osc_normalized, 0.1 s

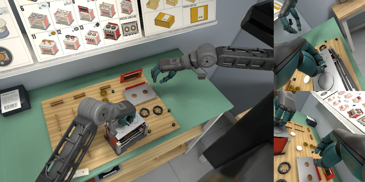R 471 -192 212, 18 20 -96, 62 74 27, 15, tips 15 32 125, 24 62 125, 7 62 125, -10 40 66. L 392 18 150, -2 -10 -99, -16 98 -10, 0, tips 15 -37 124, 23 -51 125, 6 -53 125, -11 -43 56. Base. Camera 113 222 798, 48 -39 -79, -55 -83 9

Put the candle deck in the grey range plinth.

[0.000, 0.000, 0.000, 0.000, 0.000, 0.000, 0.68, 0.000, 0.000, 0.000, 0.000, 0.000, 0.000, 0.000, 0.000, 0.000, 0.000, 0.000, 0.000, 0.000, 0.000, 0.000, 0.000, 0.000, 0.000, 1.00, 0.000, 0.000, 0.000, 0.000, 0.000, 0.000, 0.000, 0.000, 0.000, 0.000, 0.000, 0.000, 0.000, 0.000, 0.000]
